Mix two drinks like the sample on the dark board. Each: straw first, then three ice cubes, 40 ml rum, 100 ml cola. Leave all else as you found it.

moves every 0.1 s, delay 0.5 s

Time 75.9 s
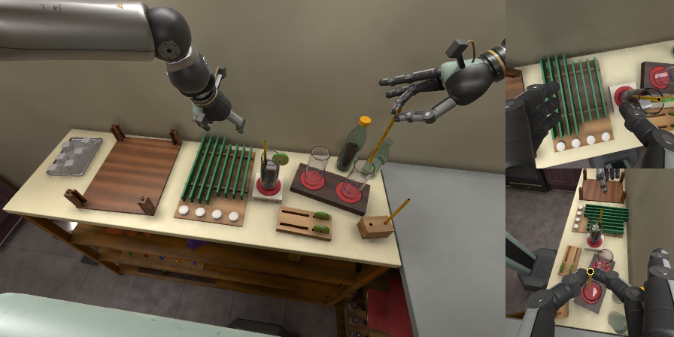C552 R584588360427569502495492600002t500489645i523584643m500509647r477580644e629531280 L482615377516591539592500462077t500548645i523453647m500453647r477454646e406528317 E508552

hold
R498501499
hold
hold
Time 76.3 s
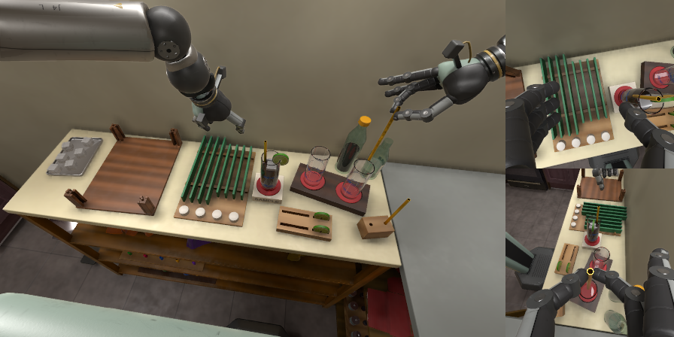C552 R584588360428569502495491599002t500489645i523584643m500509647r477580644e628531280 L481615377516591539592500462077t500548645i523453647m500453647r477454646e406528318 E508552

hold
R500510496501500499500
R500522494502500499500
R501533492503500500500
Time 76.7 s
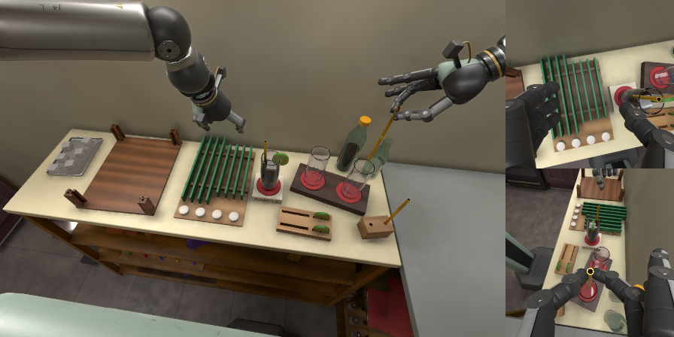C552 R584588360428569502495492600002t500489645i523584643m500509647r477580644e629532280 L482615377516591539592500462077t500548645i523453647m500453647r477454646e406528318 E508552

R501539492505500501500
R501545492506500501500
R501544492507500502500
R500540493507501502500e509521488
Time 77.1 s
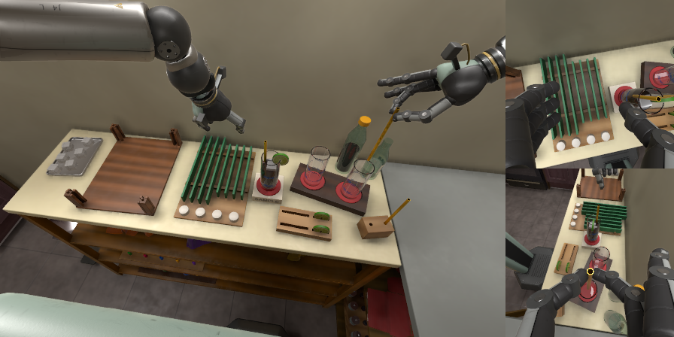C552 R584592360428570503495491599002t500489645i523584643m500509647r477580644e631535279 L482615377516591539592500462077t500548645i523453647m500453647r477454646e406528318 E508552

R500534494506501501500e507515491
R500524494505500501500e504513494
R500520494504500501500
R499515496504500501500
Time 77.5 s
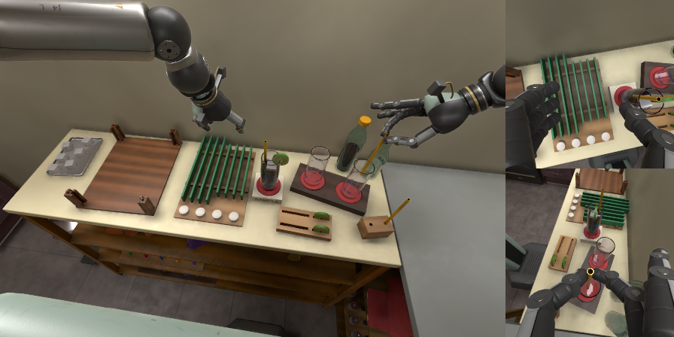C552 R584609357427568508495483598002t500489645i523584643m500509647r477580645e636546273 L481615377516591539592500462077t500548645i523453647m500453647r477454646e406528318 E508552

R500514496504500501500
R500508497503500500500
hold
hold
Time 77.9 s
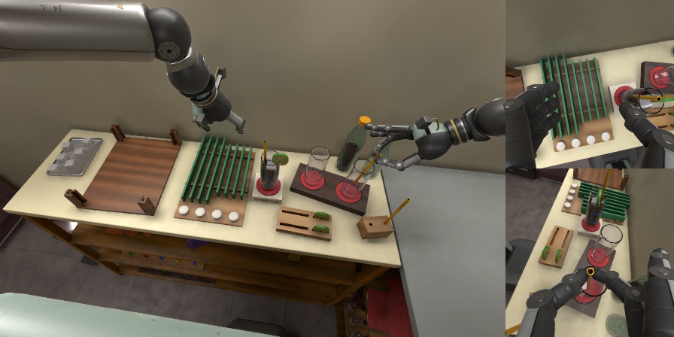C552 R585623355426566513496475597002t500489645i523584643m500509647r477580645e639552269 L481615377516591539592500462077t500548645i523453647m500453647r477454646e406528318 E508552

hold
hold
hold
R499498498
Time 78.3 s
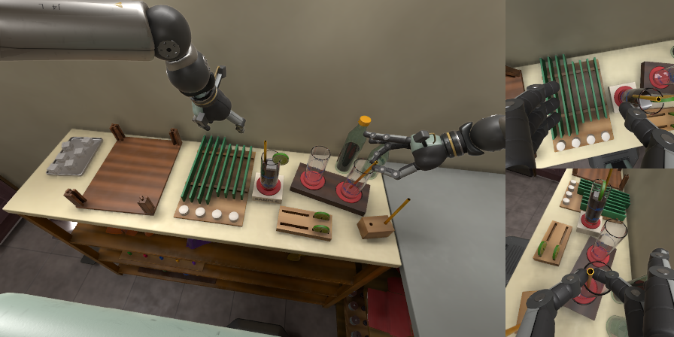C552 R585628354425564516496471596002t500489645i523584643m500509647r477580645e640554267 L481615377516591539592500462077t500548645i523453647m500453647r477454646e406528318 E508552

hold
R499498499
hold
hold
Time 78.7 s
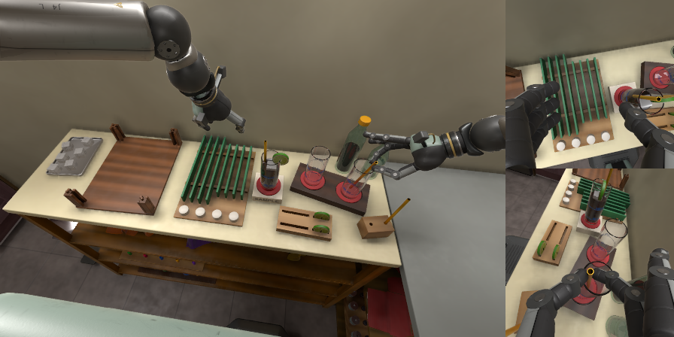C552 R585628354425564516496471596002t500489645i523584643m500509647r477580645e640554267 L481615377516591539592500462077t500548645i523453647m500453647r477454646e406528318 E508552

Rt500505498i500503499m500491497
Rt500499500i500501500m500499500
Rm500501500
Rt500499500i500498501
Rt500499500m500501499
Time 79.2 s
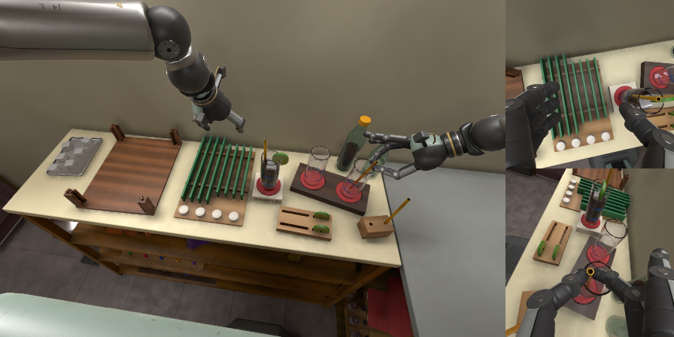C552 R585627354425564516496471596002t500489645i523584643m500509647r477580645e640554267 L481615377516591539592500462077t500548645i523453647m500453647r477454646e406528318 E508552

Rt500499500i500499500m500501499r500501499
Rt500495499i500504498m500505499r500505497
Rt500491500i500512492m500508500r500514492
Ri500513491r500516490
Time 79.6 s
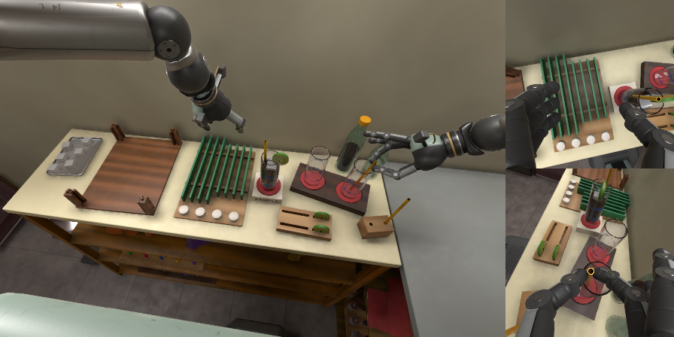C552 R585627354425564516496471596006t500488645i523584643m500512647r477580645e640554267 L481615377516591539592500462077t500548645i523453647m500453647r477454646e406528318 E508552

Rm500505500r500515490
Rt500497500i500509493r500511492
Ri500508494r500507494
R499493499i500506495r500504496
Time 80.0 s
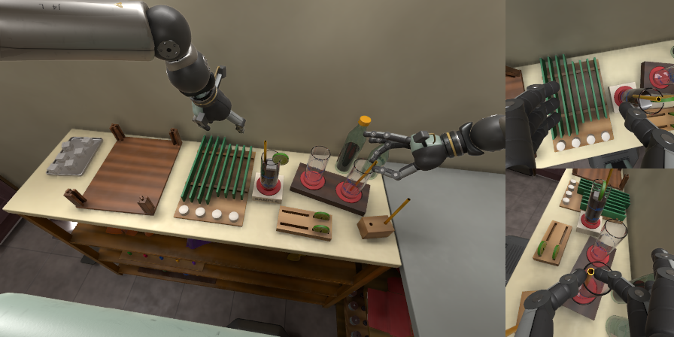C552 R585627354425564516496471596013t500485645i523587641m500515647r477584642e640554267 L481615377516591539592500462077t500548645i523453647m500453647r477454646e406528318 E508552

R499483499i500503497r500502498
R499476498499500501500r500502498
R501477495498500501500i500503497
R507481488496500503500i500503498
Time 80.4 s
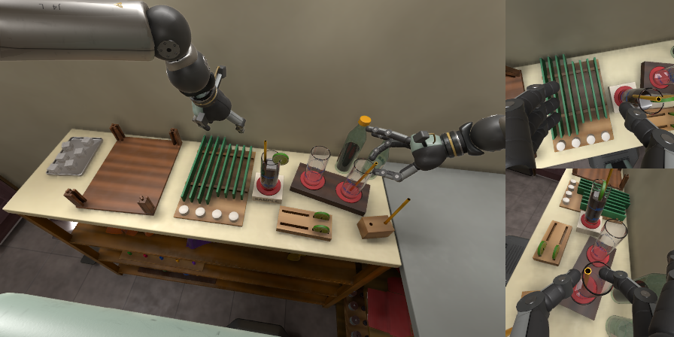C552 R585627354425564516496471596023t500479645i523599632m500520647r477601631e640554267 L481615377516591539592500462077t500548645i523453647m500453647r477454646e406528318 E508552

R514487478494500504500
R522496467492499506500i500503497r500503498
R528504458490499507500
R528510458490499507500r500504496
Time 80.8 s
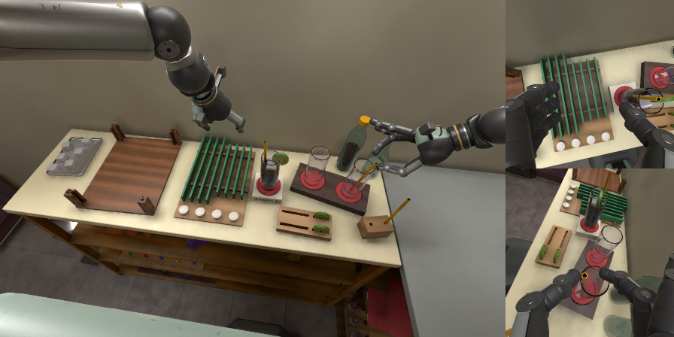C552 R586619354425564515496472596024t500479645i523599632m500520647r477598633e640552266 L481615377516591539592500462077t500548645i523453647m500453647r477454646e406528318 E508552

R522516465491499506500r500503497
R512519479493499504500e496501508
R504519491496499502500
R500513498
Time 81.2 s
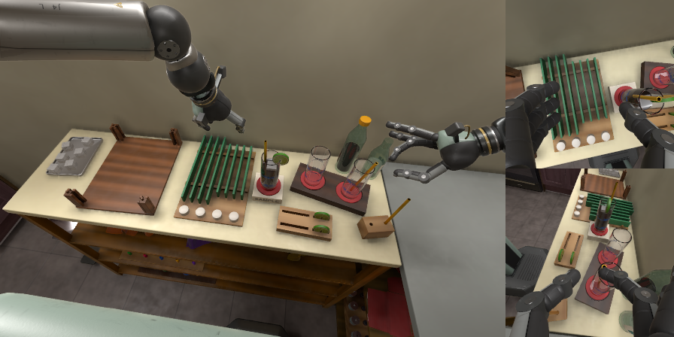C552 R595617341420559508498483598024t500479645i523602630m500520647r477599632e643551259 L481615377516591539592500462077t500548645i523453647m500453647r477454646e406528318 E508552

R498507498 L498500499
hold
hold
hold
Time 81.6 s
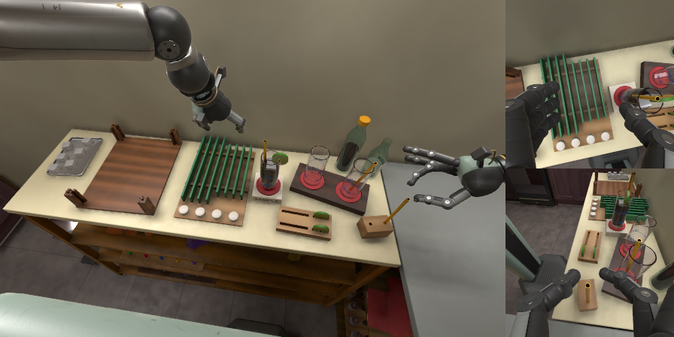C552 R601625331416554502497493600024t500479645i523603629m500520647r477602630e643552259 L481615378516591539592500462077t500548645i523453647m500453647r477454646e406528318 E508552

R500508499
R500518499499499500500
R500521498
R499516498
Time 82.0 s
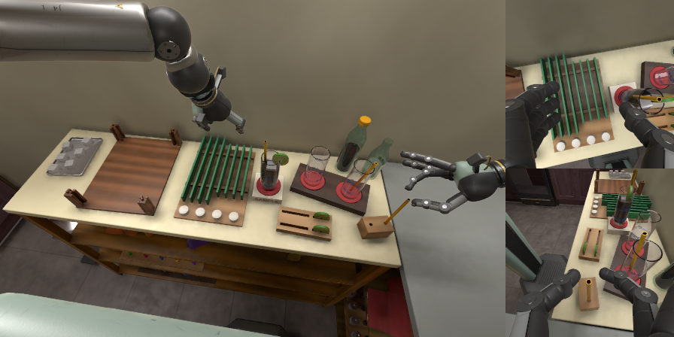C552 R602627331416554501497493600024t500479645i523603629m500520647r477602629e643553260 L481615377516591539592500462077t500548645i523453647m500453647r477454646e406528318 E508552

R499508498
hold
R499499499
hold
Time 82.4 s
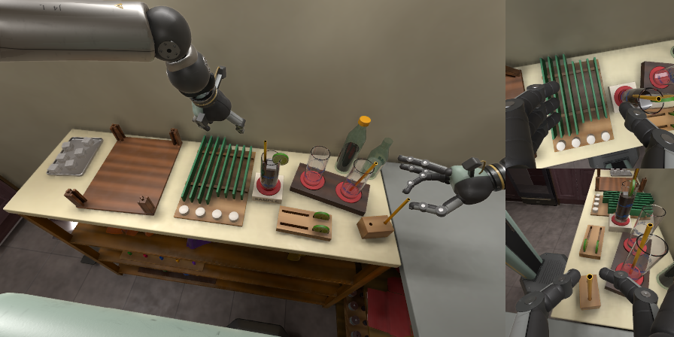C552 R602633331416554500496494600024t500479645i523603629m500520647r477602629e642555263 L481615378516591539592500462077t500548645i523453647m500453647r477454646e406528318 E508552

Rt500502500m500498500
Rt500505500m500495500
hold
Rt500505500m500495500
